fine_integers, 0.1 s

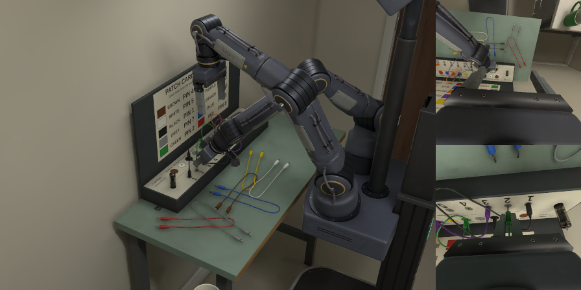R 570 158 99, 63 0 -78, 0 100 0, 11. L 434 282 433, -7 -1 -100, 1 100 -1, 100. Base. Camera -248 1397 1110, 43 -73 -53, -86 -51 0
57031,15770,9891,10,24593,-45,1089,43440,28218,43321,-160,-30750,116,10029,0,0,0

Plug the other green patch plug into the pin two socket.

57068,15791,9112,53,24780,-44,29,43428,28227,43323,-159,-30747,96,10029,8,-2,-2
